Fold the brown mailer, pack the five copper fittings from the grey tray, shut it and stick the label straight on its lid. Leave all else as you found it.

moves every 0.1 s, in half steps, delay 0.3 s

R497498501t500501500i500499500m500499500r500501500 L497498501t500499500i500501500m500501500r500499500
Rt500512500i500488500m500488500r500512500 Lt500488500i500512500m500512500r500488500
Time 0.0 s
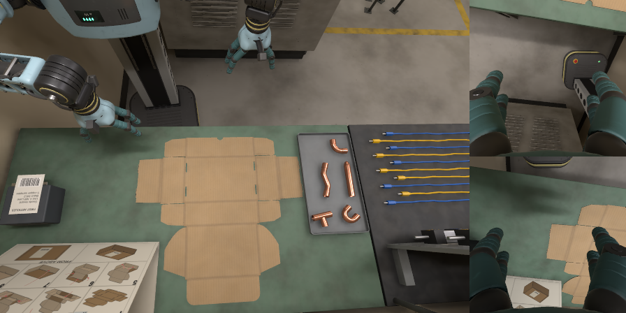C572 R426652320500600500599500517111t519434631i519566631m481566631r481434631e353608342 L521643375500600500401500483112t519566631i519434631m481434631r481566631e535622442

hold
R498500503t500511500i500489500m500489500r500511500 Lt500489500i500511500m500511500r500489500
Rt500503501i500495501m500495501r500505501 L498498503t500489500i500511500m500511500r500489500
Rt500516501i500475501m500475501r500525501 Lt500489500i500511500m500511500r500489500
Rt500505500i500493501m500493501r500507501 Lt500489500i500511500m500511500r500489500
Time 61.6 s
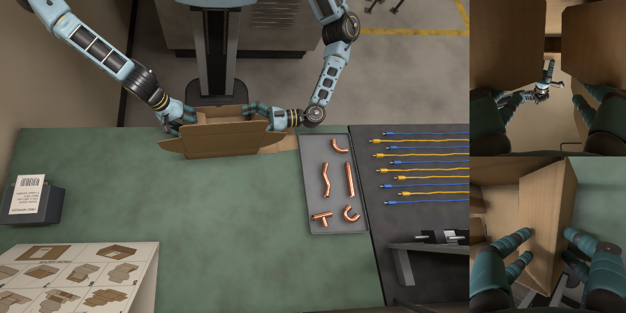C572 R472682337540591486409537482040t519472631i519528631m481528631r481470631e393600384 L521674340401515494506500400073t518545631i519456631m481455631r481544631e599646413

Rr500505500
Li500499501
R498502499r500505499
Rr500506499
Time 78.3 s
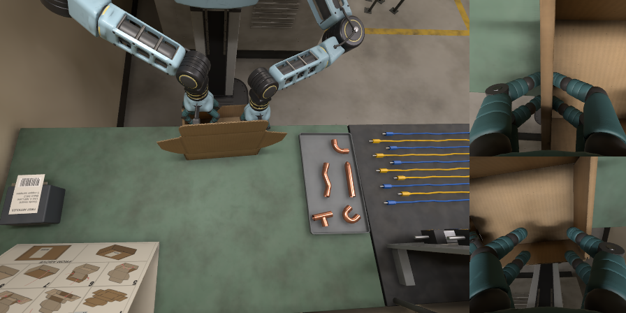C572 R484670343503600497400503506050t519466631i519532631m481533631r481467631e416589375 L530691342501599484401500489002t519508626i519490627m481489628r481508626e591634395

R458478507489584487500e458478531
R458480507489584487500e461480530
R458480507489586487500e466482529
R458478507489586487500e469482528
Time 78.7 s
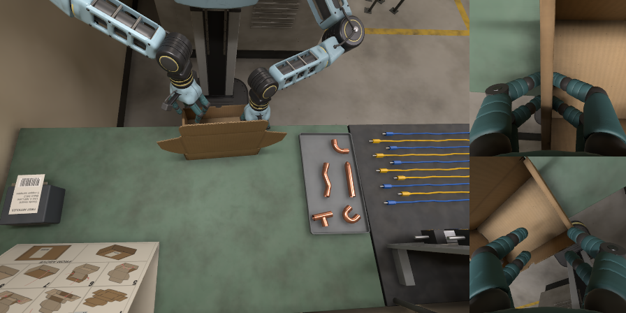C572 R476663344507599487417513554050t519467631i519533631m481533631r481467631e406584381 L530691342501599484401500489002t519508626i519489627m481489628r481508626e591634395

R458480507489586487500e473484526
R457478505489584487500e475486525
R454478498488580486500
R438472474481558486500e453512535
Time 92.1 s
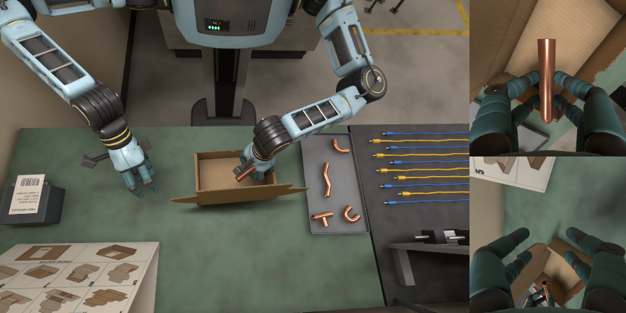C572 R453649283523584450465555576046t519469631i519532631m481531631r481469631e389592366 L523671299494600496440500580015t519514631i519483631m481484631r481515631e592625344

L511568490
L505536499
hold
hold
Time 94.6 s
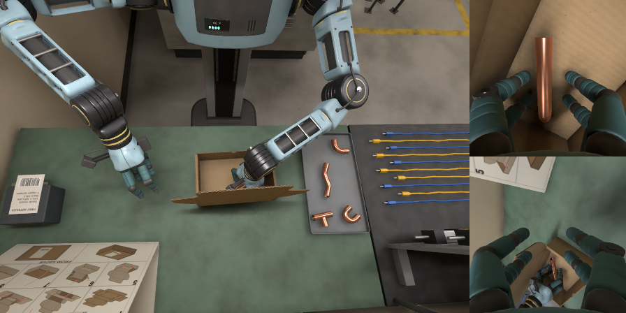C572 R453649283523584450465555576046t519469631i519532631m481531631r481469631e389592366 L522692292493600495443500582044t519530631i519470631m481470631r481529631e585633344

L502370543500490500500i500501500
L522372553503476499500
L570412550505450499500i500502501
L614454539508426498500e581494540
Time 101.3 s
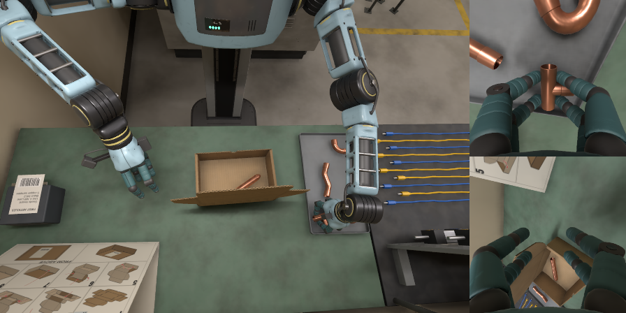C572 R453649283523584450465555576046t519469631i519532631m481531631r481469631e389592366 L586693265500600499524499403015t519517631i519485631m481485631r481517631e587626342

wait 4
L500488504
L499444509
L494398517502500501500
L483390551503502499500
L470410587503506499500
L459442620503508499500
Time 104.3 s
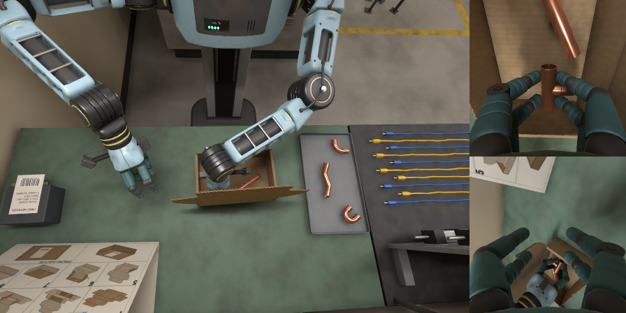C572 R453649283523584450465555576046t519469631i519532631m481531631r481469631e389592366 L498686291501600501509501400015t519517631i519485631m481485631r481517631e557628339

hold
hold
hold
hold
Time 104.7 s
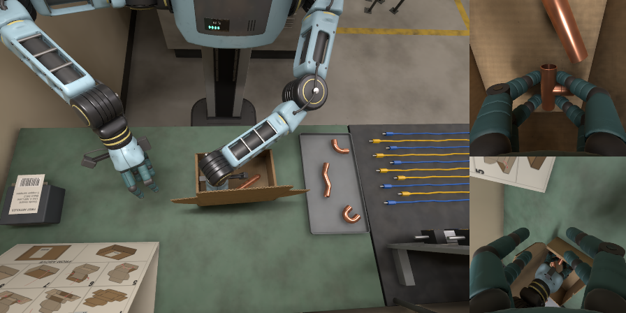C572 R453649283523584450465555576046t519469631i519532631m481531631r481469631e389592366 L498693290500600500509500400015t519517631i519485631m481485631r481517631e555630340

L504498500
hold
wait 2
Lt500491497i500515494m500513495r500486494
Lt500496499i500506498m500506498r500494498
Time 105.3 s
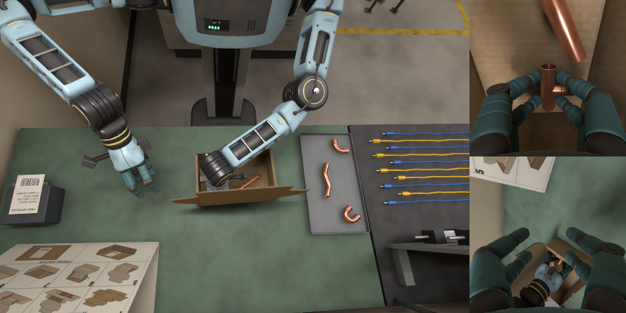C572 R453649283523584450465555576046t519469631i519532631m481531631r481469631e389592366 L498693289500600500509500400015t519517631i519485631m481485631r481517631e555630340

Lt500501500i500499500m500499500r500501500
Lt500503500i500497500m500497500r500503500
Lt500505500i500496500m500496500r500505500
Lt500514500i500484500m500484500r500514500
Lt500516500i500482500m500482500r500516500
Lt500512500
Lt500506500r500507500
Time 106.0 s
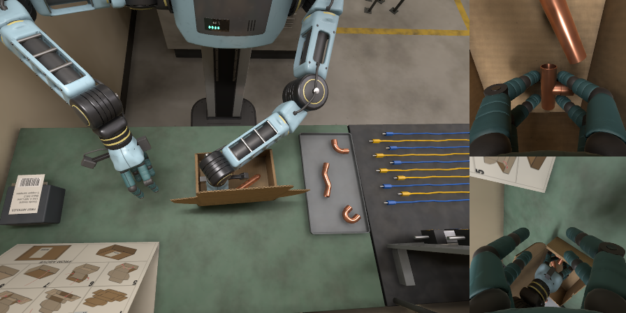C572 R453649283523584450465555576046t519469631i519532631m481531631r481469631e389592366 L498693289500600500509500400023t519521631i519482631m481482631r481521631e555630340

Lt500503500
L503496502m500499500
L506458509
L515408518
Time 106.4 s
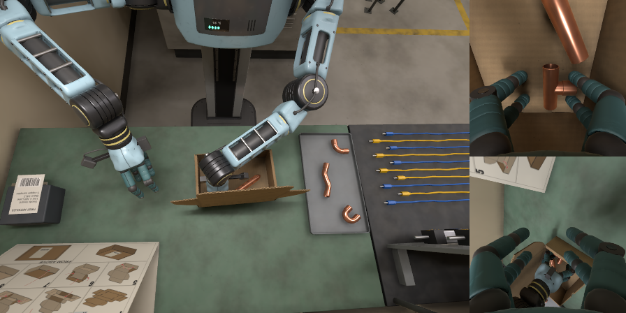C572 R453649283523584450465555576046t519469631i519532631m481531631r481469631e389592366 L498693290500600500509500400053t519534631i519466632m481466631r481534631e555630340

L530376532500502500500
L551372543501504498500t500499500
L585402545503510499500e593486501
L617442539503516499500
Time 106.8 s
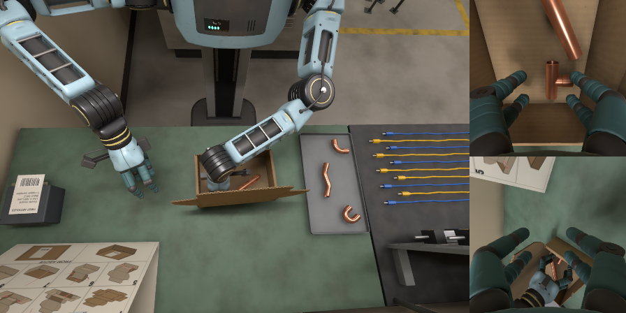C572 R453649283523584450465555576046t519469631i519532631m481531631r481469631e389592366 L499683291500600499509499400055t519536631i519465631m481465631r481535631e559628339

L641476534503520499500
L650492531504522498500
L653498530504522498500
L651502529504522498500
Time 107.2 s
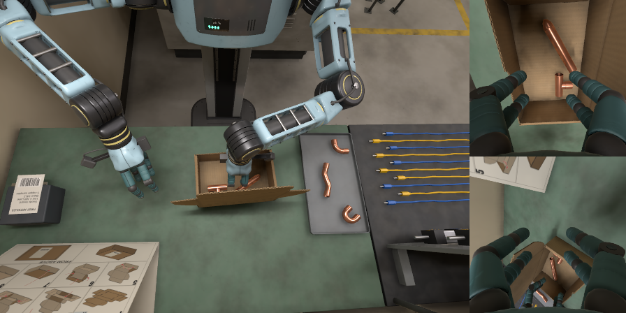C572 R453649283523584450465555576046t519469631i519532631m481531631r481469631e389592366 L515667298499600498502498400054t519535631i519465631m481465631r481535631e576625339

L650502531503524499500
L652504532503526499500
L651504536503528499500
L650506542501532498500
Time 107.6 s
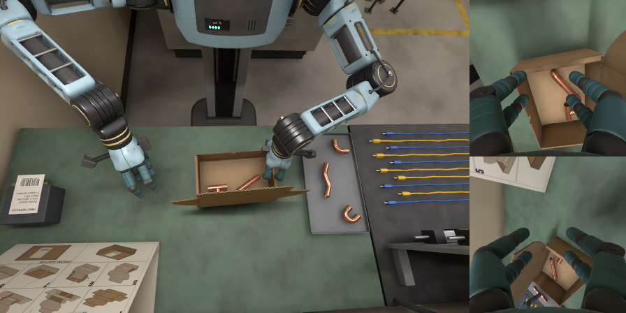C572 R453649283523584450465555576046t519469631i519532631m481531631r481469631e389592366 L542667302500600499489499401054t519535631i519465631m481465631r481535631e599625348

L645506551501538498500
L643508557501542498500
L640508562503546499500
L637510567503550499500
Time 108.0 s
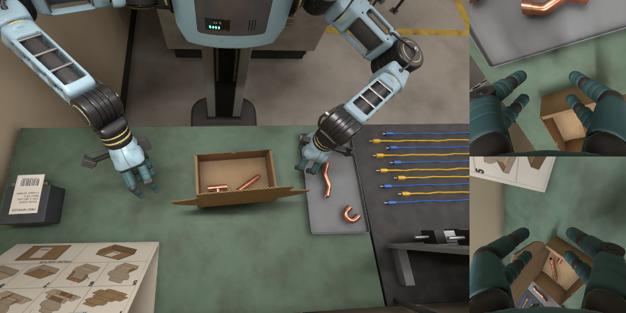C572 R453649283523584450465555576046t519469631i519532631m481531631r481469631e389592366 L569668309499600499471499404054t519535631i519465631m481465631r481535631e618622364

L634512572501552498500
L630512572501552498500
L594506553501538498500
L549502527501520498500
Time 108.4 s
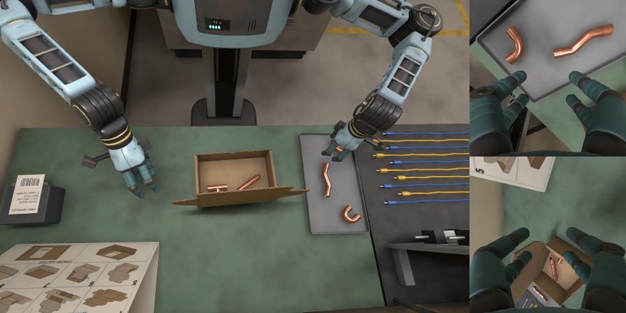C572 R453649283523584450465555576046t519469631i519532631m481531631r481469631e389592366 L594670320499600499444499417054t519535631i519465631m481465631r481535631e630615385

L514500508
hold
hold
hold
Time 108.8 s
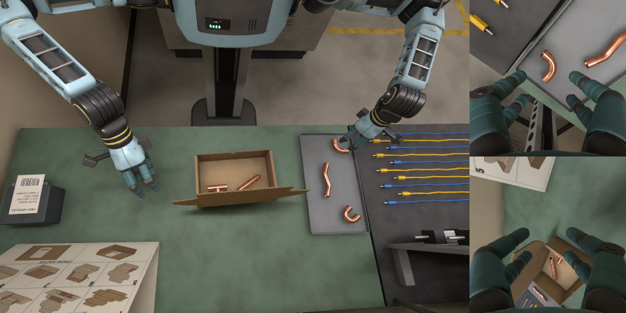C572 R453649283523584450465555576046t519469631i519532631m481531631r481469631e389592366 L610671328500600500428499431054t519535631i519465631m481465631r481535631e634607400

hold
L498498503
L496498502
hold
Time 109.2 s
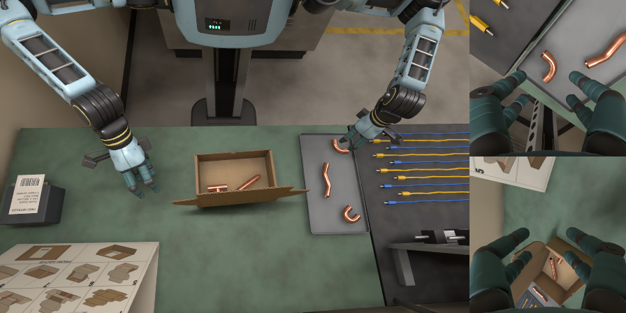C572 R453649283523584450465555576046t519469631i519532631m481531631r481469631e389592366 L610671328500600500428500431054t519535631i519465631m481465631r481535631e634607400

hold
hold
L499532502500498500500
L499566502500494500500
L499590502
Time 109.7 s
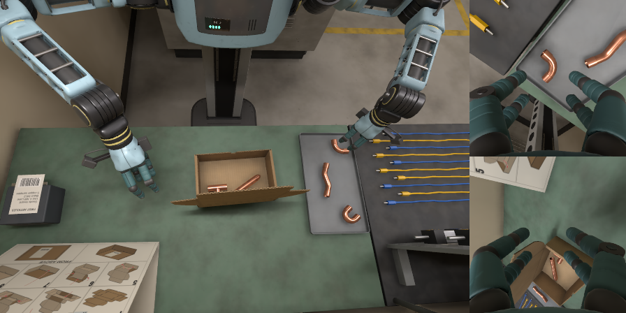C572 R453649283523584450465555576046t519469631i519532631m481531631r481469631e389592366 L609671328500600500428500431054t519535631i519465631m481465631r481535631e634607400

L500590500498496499500
L499578502
L499560502
L498534503
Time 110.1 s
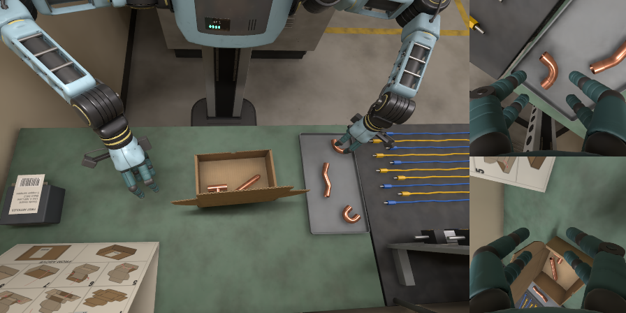C572 R453649283523584450465555576046t519469631i519532631m481531631r481469631e389592366 L609680328500600500430500429054t519535631i519465631m481465631r481535631e634609398

hold
hold
L501500503500500500500
hold
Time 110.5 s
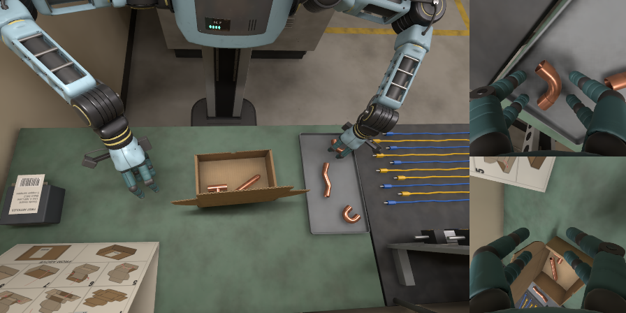C572 R453649283523584450465555576046t519469631i519532631m481531631r481469631e389592366 L609692327500600500430500428054t519535631i519465631m481465631r481535631e633612396

hold
L499498502t500495500i500505500m500505500r500495500
hold
Lt500495500i500505500m500505500r500495500
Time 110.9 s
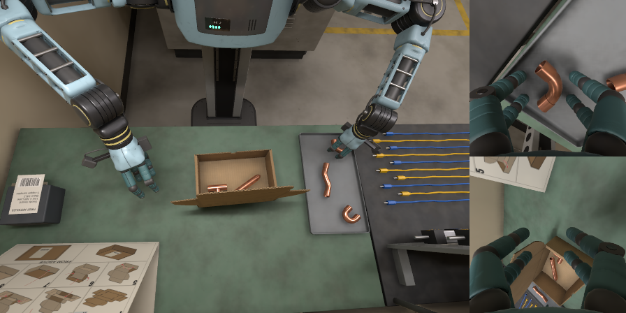C572 R453649283523584450465555576046t519469631i519532631m481531631r481469631e389592366 L609693328500600500430500428054t519535631i519465631m481465631r481535631e633612396

Lt500495500i500505500m500505500r500495500
Lt500495500i500506500m500505500r500495500
Lt500495500i500506500m500506500r500495500
Lt500495500i500506500m500506500r500495500
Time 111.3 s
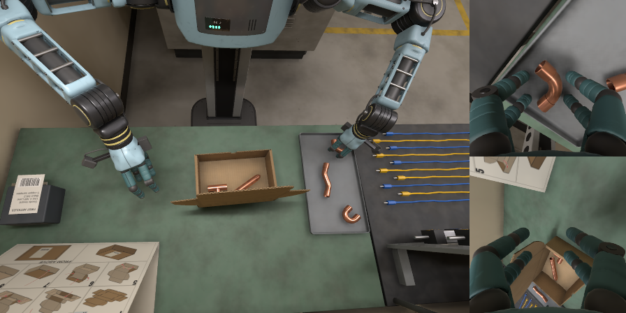C572 R453649283523584450465555576046t519469631i519532631m481531631r481469631e389592366 L609693328500600500430500428045t519530631i519469631m481469631r481531631e633612396

Lt500495500i500506500m500506500r500495500
Lt500495500i500506500m500506500r500495500
Lt500495500i500506500m500506500r500495500
Lt500499500i500502500m500506500r500495500
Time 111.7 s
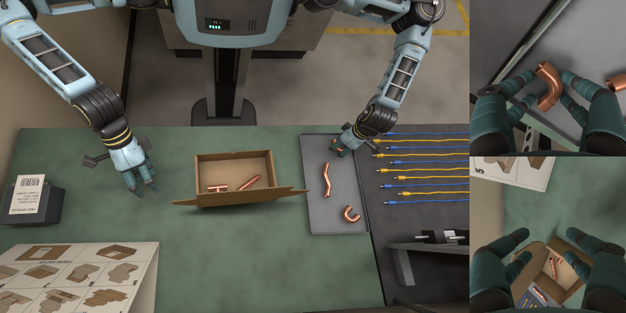C572 R453649283523584450465555576046t519469631i519532631m481531631r481469631e389592366 L609693328500600500430500428032t519524631i519476632m481476631r481525631e633612396

Lm500501500r500498500
Lt500495498i500509497m500507497r500494498
Lt500490497i500515495m500513495r500488496
Lt500488496i500519493m500518493r500483494
hold
Lr500484494
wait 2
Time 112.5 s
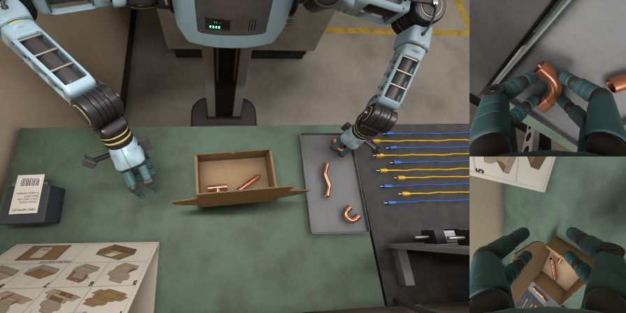C572 R453649283523584450465555576046t519469631i519532631m481531631r481469631e389592366 L609693328500600500430500428023t519520631i519481631m481481631r481520631e633612396

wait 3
L499490502
L494442499
L484394492500506500500
L448386473500520500500
L409410454500534500500
L377440437500544500500e474546397
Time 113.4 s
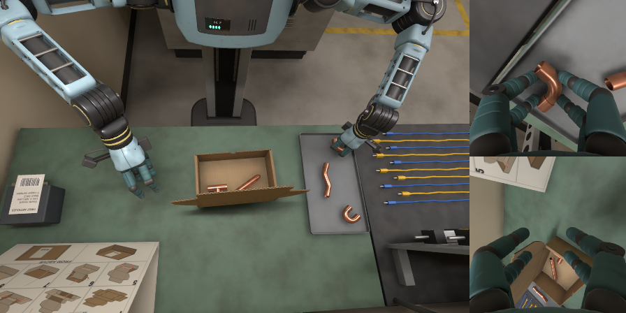C572 R453649283523584450465555576046t519469631i519532631m481531631r481469631e389592366 L609690327500600500430500428023t519520631i519481631m481481631r481520631e633611396

L362458430500548500500e459548379
L356470433500548500500e444544372
L351476442500544500500
L348480454500538500500
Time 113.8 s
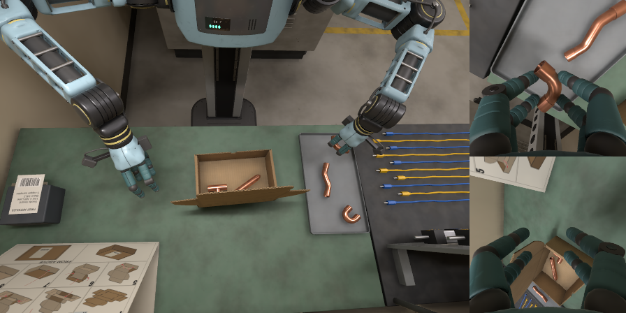C572 R453649283523584450465555576046t519469631i519532631m481531631r481469631e389592366 L596673320500600500419500441023t519520631i519481631m481481631r481519631e631614388

L344484464499532502500
L342488471499526502500
L340492478499522502500
L342494483499520502500
